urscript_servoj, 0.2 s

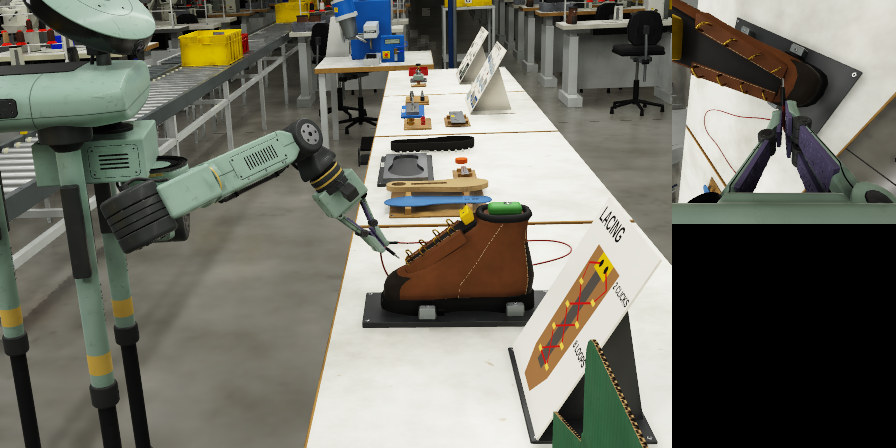R joints 92 103 -66 136 -92 75 124, 648 -118 136, 57 -5 -82, -79 -29 -53, 3. Torso joints 617. Base. Camera 463 -1659 647, 7 95 -29, 100 -8 -5
servoj([1.6103, 1.8021, -1.1562, 2.3668, -1.6004, 1.3130, 2.1571])
rq_move(250)
set_torso([0.617])
set_base([0.000, 0.000, 0.0000])

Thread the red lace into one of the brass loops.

servoj([1.5943, 1.8060, -1.1656, 2.3526, -1.6064, 1.3111, 2.1587])
rq_move(255)
